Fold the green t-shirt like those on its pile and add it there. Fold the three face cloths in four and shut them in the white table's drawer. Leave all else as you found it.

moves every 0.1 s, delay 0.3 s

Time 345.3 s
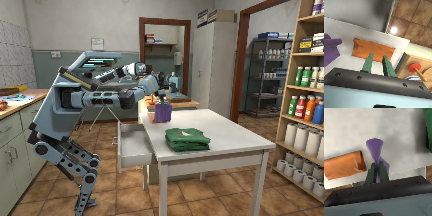C515 R504584569517599501518497402010e449558513 L472574623500600500475500597027e410526669

R480501470496498501500e491485465
R480502471496498501500e489484466
R481501471496499501500e489489470
R481501471495499501500e489496473
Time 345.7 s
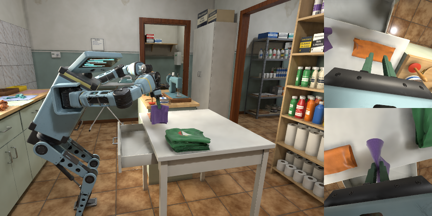C515 R496585557517598496520492402010e446553498 L472574623500600500475500597027e410525669

R481501471495499500500e489495474
R479502470495499499500e486492474
R478502468494500499500e485495473
R477502467493500499500e484496474
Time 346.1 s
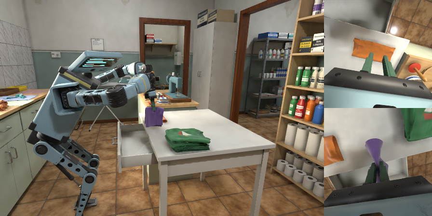C515 R488585544517598490522486404010e441549485 L472574623500600500475500597027e410525669

R476504467493500499500e482492475
R476505468494500499500e481495475
R477505469494500499500e482501477
R480506471493501499500
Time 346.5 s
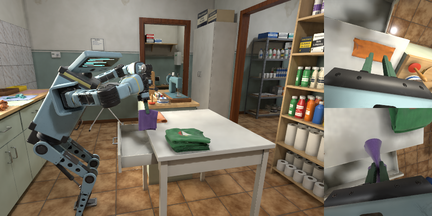C515 R477586530519596480522476405010e433546472 L472574623500600500475500597027e410525669

R483507475493501499500
R487508480493500499500
R492510483493500499500
R495517486493500499500
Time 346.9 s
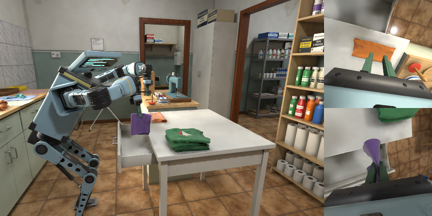C515 R468589517521593471521467408010e426548463 L472574623500600500475500597027e410525669

R497524489492500498500
R498532491491500498500
R498536493492500498500
R499536495493500498500e505511503
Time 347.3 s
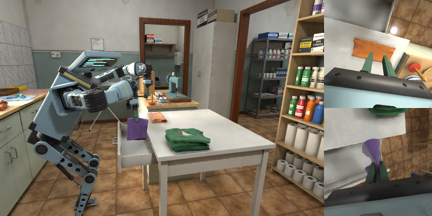C515 R465597511523589461520457412010e424551461 L472574623500600500475500597027e410525669

R499535496494500498500e506511506
R499534499e505511505
R500533501
R500527501
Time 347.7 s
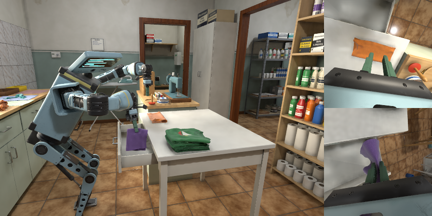C515 R465613508525584451519446418010e426557462 L472575623500600500475500597027e410526669

R500518501
R499509501
hold
R500500500
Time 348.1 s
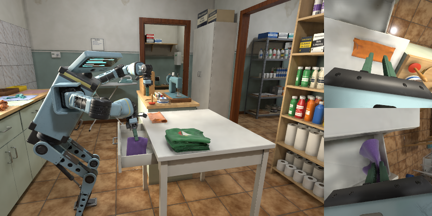C515 R465624508525583451519446418010e428561464 L472574623500600500475500597027e410525669

hold
hold
hold
R500499500499500500500
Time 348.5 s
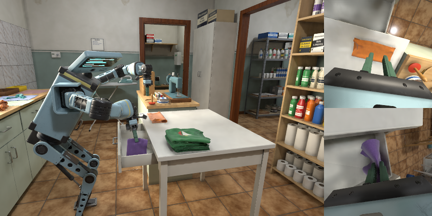C515 R465625508526583451519446418010e428561464 L472574623500600500475500597027e410525669

hold
R500500500
hold
hold
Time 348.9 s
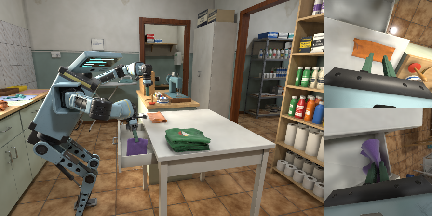C515 R465625508525583450519445418010e428561464 L472574623500600500475500597027e410525669

hold
R499503501
R499506502
R499507504499499500500
R498506507
R498505508
R498504509
